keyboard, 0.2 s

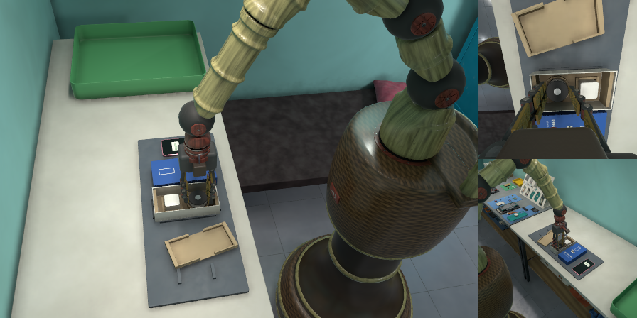R -55 952 765, 0 100 0, -98 0 -20, 50. Camera 1003, 4 72 69, 100 -6 0

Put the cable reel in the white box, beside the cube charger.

> f3 x6
